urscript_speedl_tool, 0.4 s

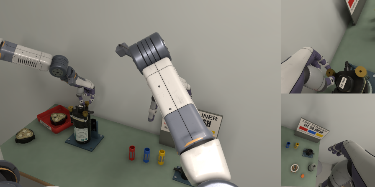R 91 402 591, 0 100 0, 67 0 74, 96, tips 15 -12 123, 21 106 124, 4 106 125, -13 107 122, -28 104 102. L -211 668 1005, -1 100 0, -86 -1 -51, 7, tips 15 -32 124, 15 -63 125, 6 -45 63, -10 -43 56, -22 -42 51. Camera 875, 3 52 86, 100 -6 0

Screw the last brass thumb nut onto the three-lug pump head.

speedl(in_tool([0.000, 0.000, 0.000, 0.00, 0.00, 0.00]), a=5) # right
rq_move(0) # right
set_thumb([0.000, 0.000, 0.000]) # right
set_index([0.000, 0.000, 0.000]) # right
set_middle([0.000, 0.000, 0.000]) # right
set_ring([0.000, 0.000, 0.000]) # right
set_little([0.000, 0.000, 0.000]) # right
speedl(in_tool([0.000, -0.001, -0.001, 0.01, -0.01, 1.22]), a=5) # left
rq_move(255) # left
set_thumb([0.002, -0.006, -0.004]) # left
set_index([0.001, 0.008, -0.002]) # left
set_middle([0.000, 0.000, 0.000]) # left
set_ring([0.000, 0.000, 0.000]) # left
set_little([0.000, 0.000, 0.000]) # left
